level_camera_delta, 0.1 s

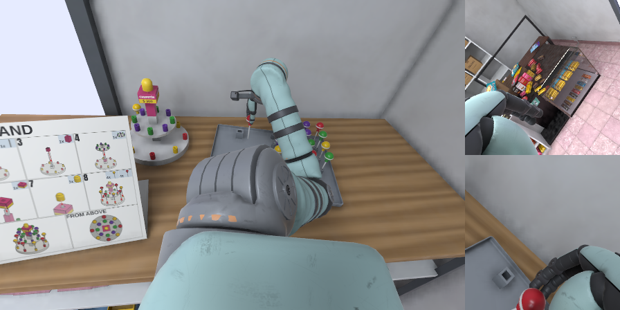R 95 411 603, 0 100 0, 1 0 100, 21, tips 12 22 105, 20 55 106, 6 55 105. L -405 107 -340, 0 100 0, 100 0 -9, 81, tips 13 10 103, 18 -89 104, 3 -90 105. Base. Head -85 44. Camera 563, 6 69 72, 100 -9 0

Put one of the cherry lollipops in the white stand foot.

R448488484499493501485t501511497i499493498m500495498 L500500500 B500500500
